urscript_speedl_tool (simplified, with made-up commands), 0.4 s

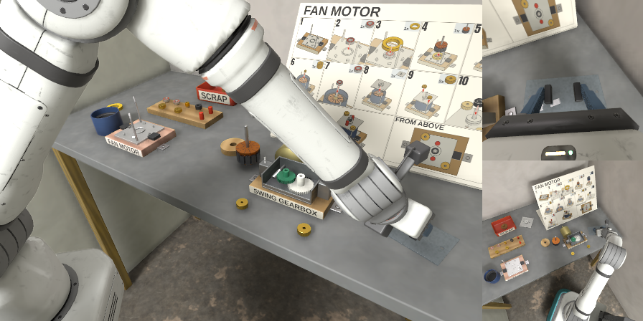R 260 425 408, 55 72 43, 63 -1 -78, 71. Base. Camera 461, -4 56 83, 100 8 0

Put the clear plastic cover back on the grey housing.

speedl(in_tool([0.096, -0.114, -0.143, 0.18, 0.00, -0.19]), a=5)
rq_move(111)
set_base([0.000, 0.000, 0.000])
